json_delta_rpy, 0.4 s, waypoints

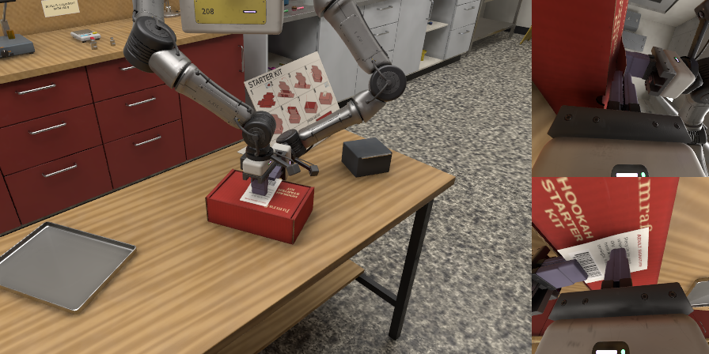R 460 111 99, 1 -1 -100, 94 -33 1, 0. L 394 134 95, 94 -32 -10, 10 -3 99, 0. Base. Camera 1413 193 740, -84 -6 -53, -7 100 0

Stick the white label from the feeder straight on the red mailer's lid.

{"right": {"position": {"x": 0.0, "y": 0.0, "z": -11.0}, "rotation": {"roll": -0.4, "pitch": -0.2, "yaw": -0.6}, "grip": 0.01}, "left": {"position": {"x": 0.4, "y": 0.1, "z": 4.1}, "rotation": {"roll": 0.0, "pitch": -0.1, "yaw": 0.0}, "grip": 0.13}, "base": {"forward": 0.0, "left": -0.2, "turn_left": 0.0}}
